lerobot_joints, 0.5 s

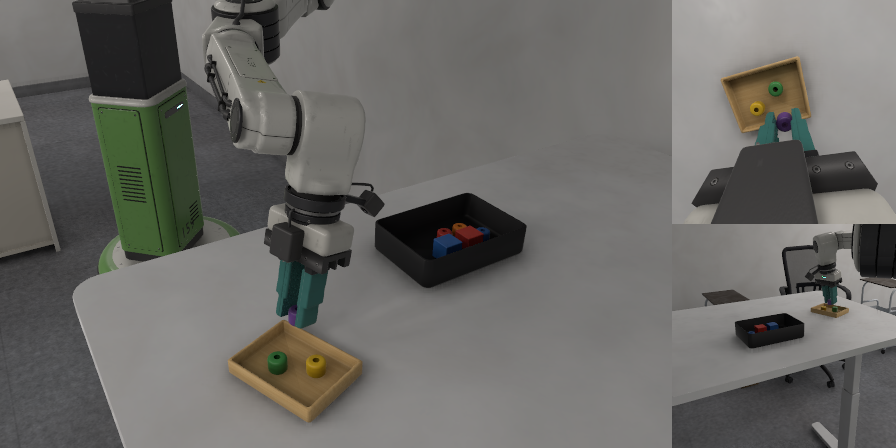R joints 93 86 -92 35 -102 79 -118, 514 -683 65, -12 -21 -97, -88 47 0, 22. Torso joints 390. Camera 704 -1230 516, -22 84 -50, 97 25 0
{"j1.pos": 93.2, "j2.pos": 86.5, "j3.pos": -92.4, "j4.pos": 34.8, "j5.pos": -102.3, "j6.pos": 79.1, "j7.pos": -118.4, "grip.pos": 24, "t1.pos": 389.6}

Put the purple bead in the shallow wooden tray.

{"j1.pos": 92.3, "j2.pos": 85.0, "j3.pos": -92.7, "j4.pos": 32.1, "j5.pos": -102.6, "j6.pos": 77.4, "j7.pos": -119.8, "grip.pos": 14, "t1.pos": 389.6}
